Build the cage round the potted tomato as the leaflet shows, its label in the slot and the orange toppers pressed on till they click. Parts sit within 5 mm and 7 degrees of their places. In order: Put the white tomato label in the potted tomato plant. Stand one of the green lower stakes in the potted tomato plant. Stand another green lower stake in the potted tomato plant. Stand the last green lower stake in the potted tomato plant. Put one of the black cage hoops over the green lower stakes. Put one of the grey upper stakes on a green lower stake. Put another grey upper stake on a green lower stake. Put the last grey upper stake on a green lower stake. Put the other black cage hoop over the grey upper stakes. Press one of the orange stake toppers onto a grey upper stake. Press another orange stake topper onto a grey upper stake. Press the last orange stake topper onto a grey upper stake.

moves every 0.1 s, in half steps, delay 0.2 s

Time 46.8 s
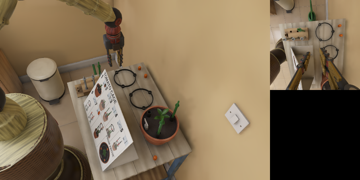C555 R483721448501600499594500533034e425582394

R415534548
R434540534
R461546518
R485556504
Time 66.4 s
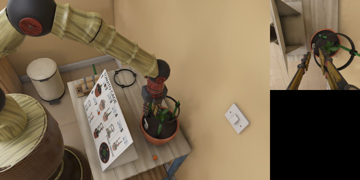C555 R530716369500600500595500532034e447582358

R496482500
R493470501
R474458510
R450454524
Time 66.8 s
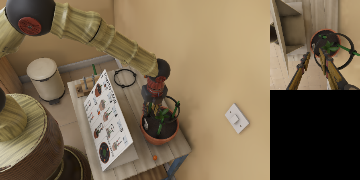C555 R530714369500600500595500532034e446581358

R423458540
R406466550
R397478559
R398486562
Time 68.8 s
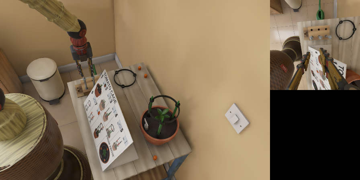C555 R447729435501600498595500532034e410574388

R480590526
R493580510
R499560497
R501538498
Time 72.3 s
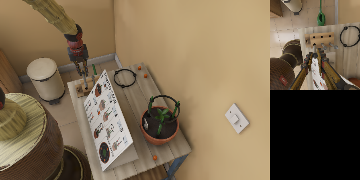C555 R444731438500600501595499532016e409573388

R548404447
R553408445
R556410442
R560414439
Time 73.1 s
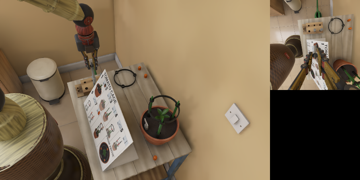C555 R465695417500600501595500531016e400561364

R581432440
R585438442
R587442442
R591446444
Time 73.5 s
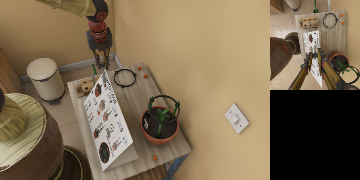C555 R480681406499600501595500531016e402560360

R594450446
R598456447499498497500
R602462449
R603468451
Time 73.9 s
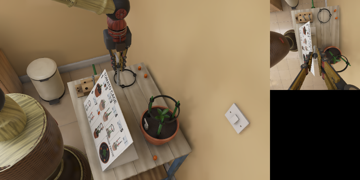C555 R499671395499600501595501531016e410561360

R605472457
R606480459
R608486463
R609494467
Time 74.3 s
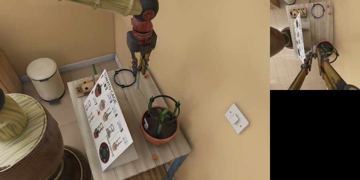C555 R520665386499600501595500532016e425566360

R609500472
R609512476
R607520482
R592528486
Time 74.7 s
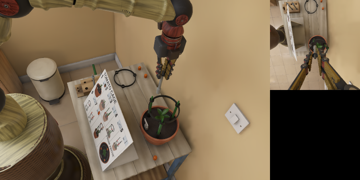C555 R540665380499600501595501532016e439573360

R573530493499500497500
R545528498
R522520499
R506510501
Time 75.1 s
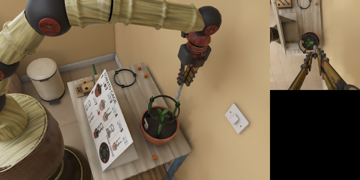C555 R561671377499600500595501532016e459588361

hold
hold
hold
hold
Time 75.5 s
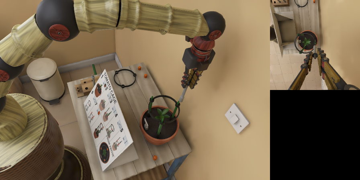C555 R563674377500600500595500532016e460589361

R496496500
R493494501
R492494503
hold
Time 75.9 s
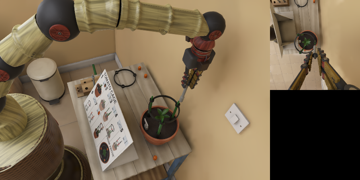C555 R563674377500600500595500532016e459588361

hold
hold
R496502505
R496506509
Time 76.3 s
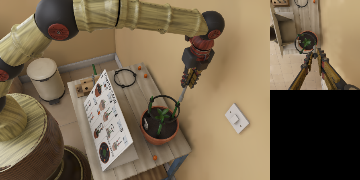C555 R563674378500600500595500532016e459588361

R495516511
R495524506
R495528502
R496526500
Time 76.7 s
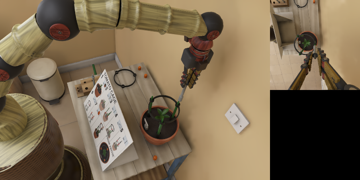C555 R563677380500600500595500532016e460589362

R496526500
R496528500
R497522501
R497514501
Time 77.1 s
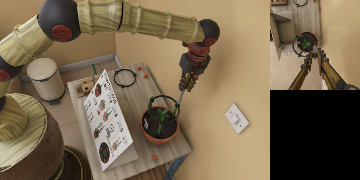C555 R563684380500600500595500532016e461590362

hold
hold
hold
hold
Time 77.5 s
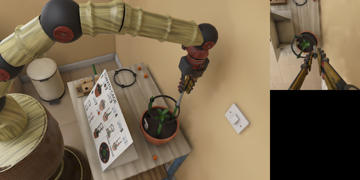C555 R563686380500600500595500532016e461591362

R496496500500500500518
hold
hold
hold
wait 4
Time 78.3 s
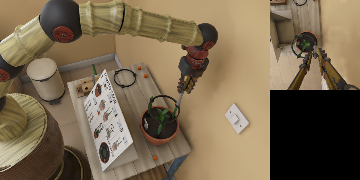C555 R563686380500600500595500532030e461591362

R498494499
R498484499
R496468500
R496450500
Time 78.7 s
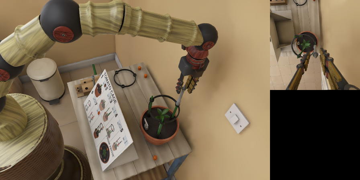C555 R563685380500600500595500532034e461591362

R494442504
R489456519
R482478540
R471502570
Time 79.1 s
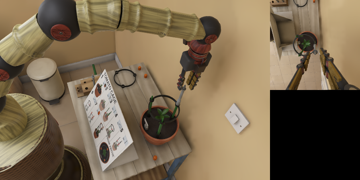C555 R563677380500600500595500532034e459589363

R460516590
R447528599
R442532597
R437536592
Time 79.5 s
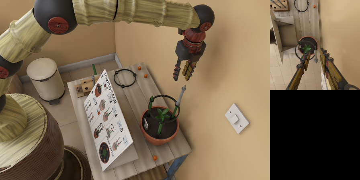C555 R557678395500600500595500532034e455587370

R432540588
R428542584
R423546580
R421546574
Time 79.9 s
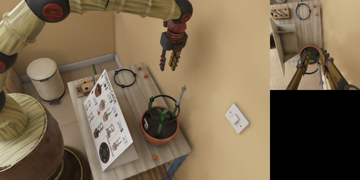C555 R544686413500600500595500532034e449585377

R416546570
R412548564
R410550561
R407552553
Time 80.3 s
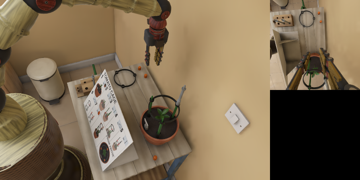C555 R529697428500600500595500532034e442583383

R406550548
R403552542
R400552537
R398554531
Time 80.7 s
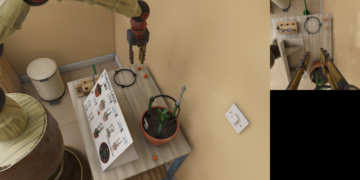C555 R510708439501600500595500532034e435582388

R399552525
R397552520
R396554513
R396554508
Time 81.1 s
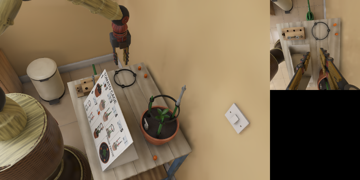C555 R492718445501600500595499532034e430581392

R396554502
R399556497
R403558492
R422554489
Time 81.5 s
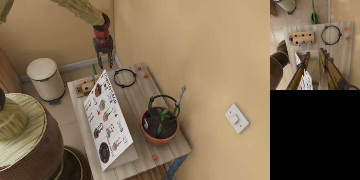C555 R469731447501600500595499532034e421582396

R446550489
R474554490
R491558496
R499550497
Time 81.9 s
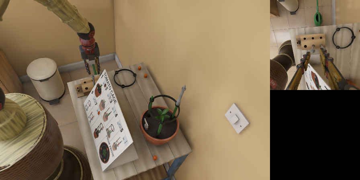C555 R454742446501600500595499532034e420585401

R499534497
R499516497
hold
hold
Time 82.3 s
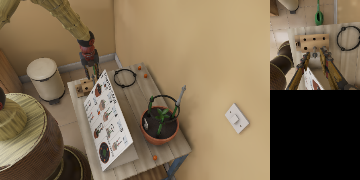C555 R454752446500600500595500532034e423591405

hold
hold
hold
R502496496
R504496495
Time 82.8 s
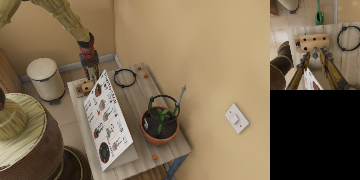C555 R454752446500600500595500532034e423591405

hold
hold
hold
R499496497500500500466
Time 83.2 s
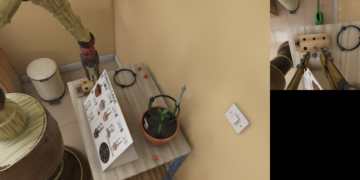C555 R454752445500600500595500532034e423591404

hold
hold
hold
hold
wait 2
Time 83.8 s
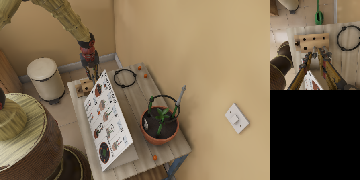C555 R454752445500600500595500532017e423591404

hold
hold
hold
R499490497
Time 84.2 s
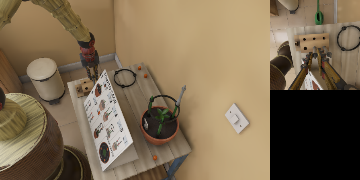C555 R454752445500600500595500532016e423591404

R499476497
R501456498
R499438497
R501418494
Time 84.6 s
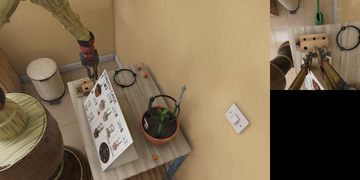C555 R454749445500600500595500532016e422589404

R502398490
R505384485
R507380475
R512382464
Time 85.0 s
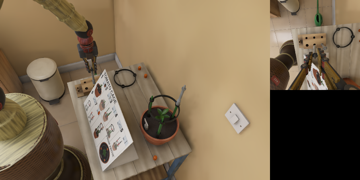C555 R455732444501600501595499532016e416580395

R516386455
R520392445
R527398435
R535406426
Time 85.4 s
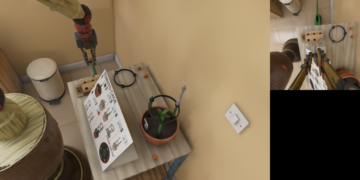C555 R457707436500600501595499532016e405567377

R540414419
R547422414
R553430410
R559438408
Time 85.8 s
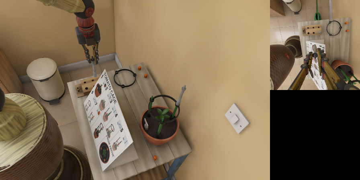C555 R465690421500600501595500532016e398561364

R563446408
R567452407
R572458407
R578462408
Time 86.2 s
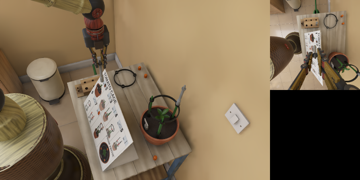C555 R477679403500600501595500532016e396559358

R582468409
R585474413
R588478415
R591480418
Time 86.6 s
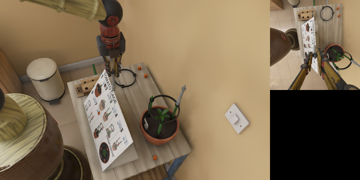C555 R493672386499600501595500532016e402560356

R594484421
R597488425
R600492428
R602496434
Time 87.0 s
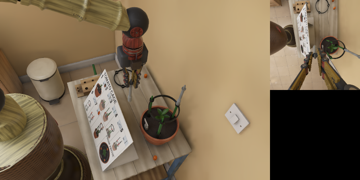C555 R512669371499600501595501532016e415563355

R606500440
R600506448
R589512457
R566516470
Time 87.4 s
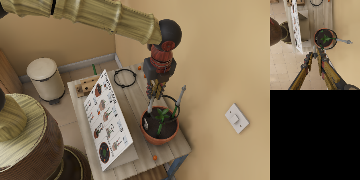C555 R533669359499600501595501532016e433570352

R540516483
R518514493
hold
hold
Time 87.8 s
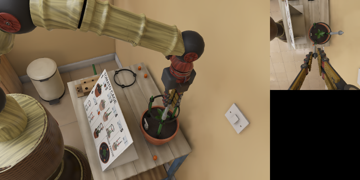C555 R543673354499600500595501532016e442575351

hold
hold
R498498499
hold
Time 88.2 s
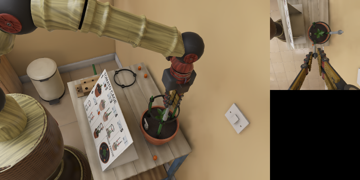C555 R544673354500600500595500532016e442575351

R496496500
R493496501
hold
hold
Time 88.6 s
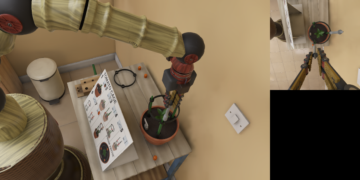C555 R544674354500600500595500532016e442575351

hold
R497500507
R496504514
R495514515
R494522513
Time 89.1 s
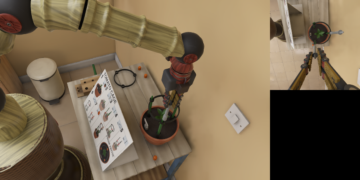C555 R543674355500600500595500532016e442575351

R495528506
R497526501
R496526498
R496528500
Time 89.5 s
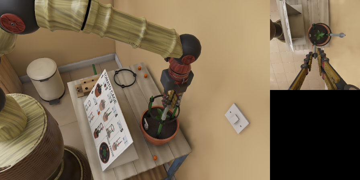C555 R543678357500600500595500532016e443576352

R497524501
R497514501
R498504499499500497500
hold
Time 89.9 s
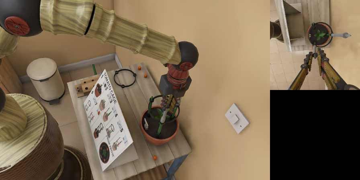C555 R543685357499600500595500532016e445577352

hold
hold
R497498501
R497498501500500500518
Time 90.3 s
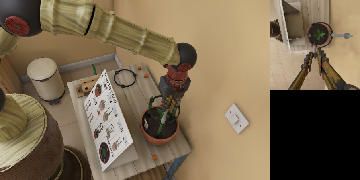C555 R543685357500600500595500532016e445577352

hold
hold
hold
hold
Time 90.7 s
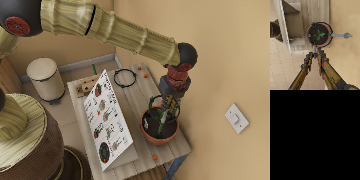C555 R543685357500600500595500532016e445577352

hold
hold
hold
R496488500
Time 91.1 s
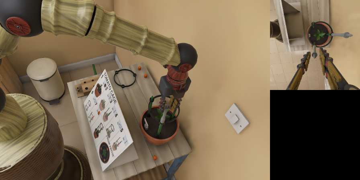C555 R543686357500600500595500532034e445577352

R496476500
R496458500
R496444500
R490444509
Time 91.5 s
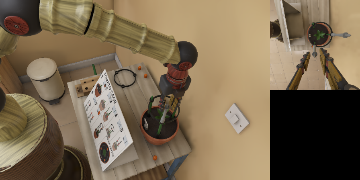C555 R543682357500600500595500532034e443576352

R476458524
R457478549
R438492571
R424504587
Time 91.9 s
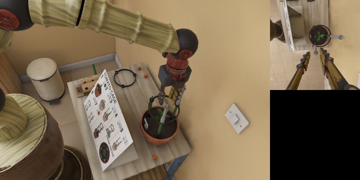C555 R539674362501600500595499532034e438573354

R420510591
R423514590
R423520589
R424524587
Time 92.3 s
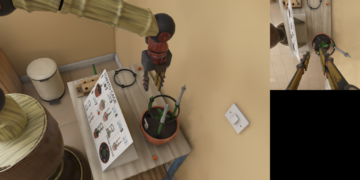C555 R524676380501600499595499532034e428568359

R424526587
R423528589
R423530589
R426534588
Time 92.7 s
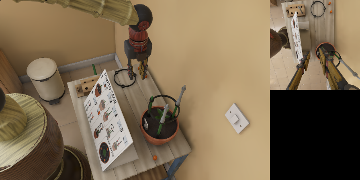C555 R511681395501600499595499532034e422566363

R427538586
R428540584
R428544582
R429550580
